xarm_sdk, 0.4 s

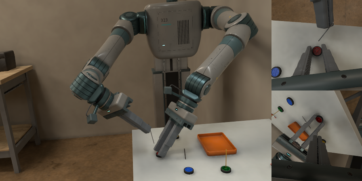R 719 -216 97, -19 70 -69, -69 -59 -41, 1. L 735 -174 19, 15 -55 -82, -97 -26 0, 29. Camera 1529 -245 458, -96 0 -27, 3 100 -8
right.set_servo_cartesian([719.1, -215.9, 97.5, -149.3, 36.5, -29.9])
right.set_gripper_position(4)
left.set_servo_cartesian([735.0, -173.9, 19.4, -179.7, -35.0, -75.4])
left.set_gripper_position(190)

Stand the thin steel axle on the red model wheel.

right.set_servo_cartesian([743.0, -195.2, 86.4, -178.8, 47.1, -73.2])
right.set_gripper_position(0)
left.set_servo_cartesian([735.0, -173.9, 19.2, -179.6, -35.0, -75.5])
left.set_gripper_position(124)
